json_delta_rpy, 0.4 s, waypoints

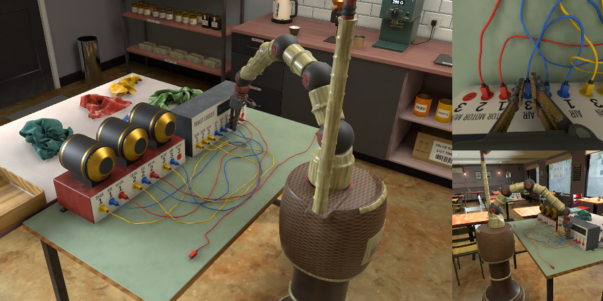R 714 -296 69, 18 2 -98, -9 100 1, 13. Base. Camera -507 1333 1135, 53 -68 -51, -78 -62 1

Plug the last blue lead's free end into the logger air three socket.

{"arm": {"position": {"x": 13.3, "y": 0.2, "z": 3.6}, "rotation": {"roll": 0.1, "pitch": -1.6, "yaw": 0.0}, "grip": 0.00}}
